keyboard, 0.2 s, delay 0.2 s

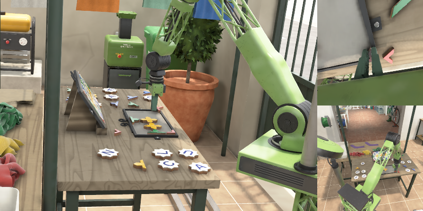R 40 690 2177, 0 100 0, -21 0 98, 9. Base. Camera 699, 3 29 96, 100 -9 0

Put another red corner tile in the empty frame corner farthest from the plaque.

> f1 z10
